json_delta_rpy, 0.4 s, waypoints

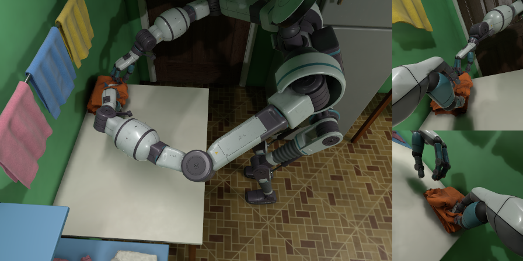R 881 -170 852, 20 12 -97, 83 51 23, 2, tips 23 61 151, 30 82 154, 6 86 154. L 869 16 887, -2 -51 -86, -35 81 -48, 39, tips 21 -28 153, 30 -87 155, 6 -87 154. Base. Camera 459 951 1963, 1 -59 -81, -100 -4 1

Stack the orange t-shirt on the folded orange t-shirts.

{"right": {"position": {"x": 0.1, "y": 0.0, "z": 0.3}, "grip": 0.00, "thumb": {"thumb_x": 1.7, "thumb_y": 18.4, "thumb_z": -8.7}, "index": {"index_x": -0.5, "index_y": -14.6, "index_z": -4.1}, "middle": {"middle_x": 0.2, "middle_y": -5.6, "middle_z": -1.6}}, "left": {"position": {"x": -11.3, "y": -26.9, "z": 15.2}, "rotation": {"roll": 11.6, "pitch": 8.7, "yaw": 23.7}, "thumb": {"thumb_x": 0.0, "thumb_y": 0.6, "thumb_z": 0.0}, "index": {"index_x": -0.1, "index_y": -0.2, "index_z": 0.0}, "middle": {"middle_x": 0.0, "middle_y": -0.8, "middle_z": 0.0}}}
